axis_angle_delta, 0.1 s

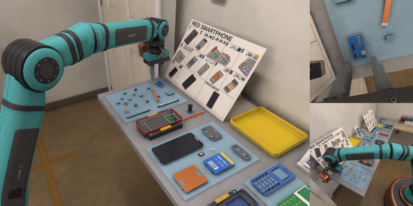R 870 191 39, 0 0 -100, -99 17 0, 33. Camera 195 -589 594, 53 63 -57, 76 -65 0

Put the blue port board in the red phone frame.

position: 0.2 0.3 -0.1; rotation: 0.86 -0.52 0.02 0.2; gripper: 4.3
